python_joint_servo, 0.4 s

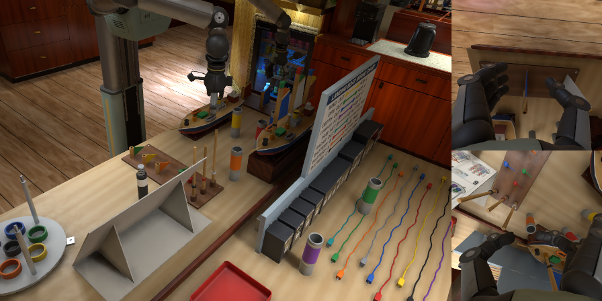R joints 111 32 -122 78 -73 22 15, 621 -267 1138, 0 1 -100, -49 87 1, 31, tips 0 -28 128, 23 103 129, 0 21 131, -23 98 133. L joints 94 58 -123 70 -63 9 -83, 536 539 974, -1 5 -100, 99 -12 -1, 63, tips 0 41 145, 23 -40 146, 0 -40 147, -23 -39 146. Torso joints 896. Base. Camera 1181 -1199 1726, -39 72 -57, 85 51 7
right.servo_j([1.945, 0.556, -2.135, 1.368, -1.275, 0.389, 0.263])
right.gripper.move(0.031)
right.move_thumb(0.000, -0.028, 0.128)
right.move_index(0.023, 0.103, 0.129)
right.move_middle(0.000, 0.021, 0.131)
right.move_ring(-0.023, 0.098, 0.133)
left.servo_j([1.633, 1.017, -2.140, 1.226, -1.107, 0.149, -1.451])
left.gripper.move(0.063)
left.move_thumb(0.000, 0.041, 0.145)
left.move_index(0.023, -0.040, 0.146)
left.move_middle(0.000, -0.040, 0.147)
left.move_ring(-0.023, -0.039, 0.146)
torso.move(0.896)
base.move(0.000, 0.000, 0.000)

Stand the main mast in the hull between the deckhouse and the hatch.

right.servo_j([1.859, 0.515, -2.178, 1.128, -1.250, 0.420, 0.209])
right.gripper.move(0.026)
right.move_thumb(0.000, -0.023, 0.129)
right.move_index(0.023, 0.102, 0.129)
right.move_middle(0.000, 0.019, 0.130)
right.move_ring(-0.023, 0.102, 0.129)
left.servo_j([1.634, 1.019, -2.140, 1.229, -1.107, 0.147, -1.450])
left.move_thumb(0.000, 0.042, 0.145)
left.move_ring(-0.023, -0.040, 0.146)
base.move(0.000, 0.000, -0.001)
